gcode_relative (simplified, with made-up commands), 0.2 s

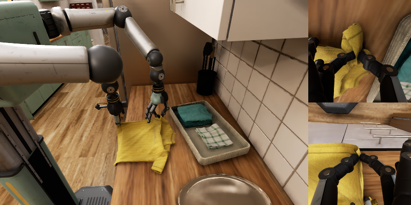R 330 162 956, 0 10 -99, -12 99 10, 0, tips 0 -10 145, 23 84 143, 0 7 147, -23 78 145. L 560 193 964, 6 -9 -99, 96 27 3, 0, tips 0 5 144, 23 -78 145, 0 -13 146, -23 -78 145. Base. Camera 524 -529 1524, 0 84 -55, 100 -3 -4

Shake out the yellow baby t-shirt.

T1 G91 G1 X0.1 Y0.8 Z-0.4
T2 G91 G1 X-0.1 Y0.9 Z-0.9
